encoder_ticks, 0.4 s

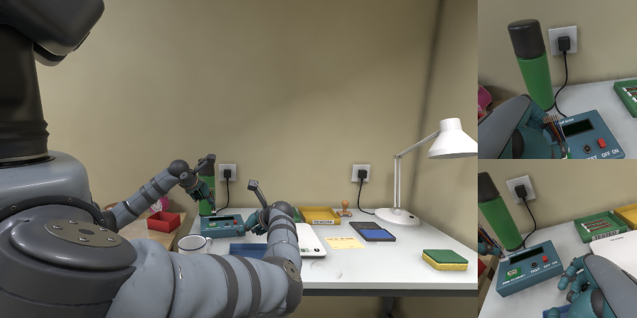R joints 61 8 -57 54 -96 47 -159, 557 114 93, -30 68 -67, 94 35 -6, 14, tips 17 26 107, 17 68 108, 6 43 74, -10 40 66, -21 39 60. L joints 34 29 -15 105 8 -93 81, 561 267 136, 42 -25 -87, -53 -85 -1, 0, tips 16 -40 124, 17 -52 125, 6 -46 62, -10 -43 56, -22 -42 51. Torso joints 641. Camera 54 -381 471, 69 70 -20, 71 -70 0
2740,2135,1400,2661,958,2586,241,14,17,26,107,17,68,108,6,43,74,-10,40,66,-21,39,60,2438,2381,1879,3238,2141,994,2966,0,16,-40,124,17,-52,125,6,-46,62,-10,-43,56,-22,-42,51,641

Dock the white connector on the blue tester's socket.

2740,2135,1400,2662,958,2586,241,15,17,26,107,17,68,108,6,43,74,-10,40,65,-21,39,60,2434,2360,1852,3183,2087,1000,2997,0,18,-48,121,18,-44,123,6,-46,62,-10,-43,56,-22,-42,50,641
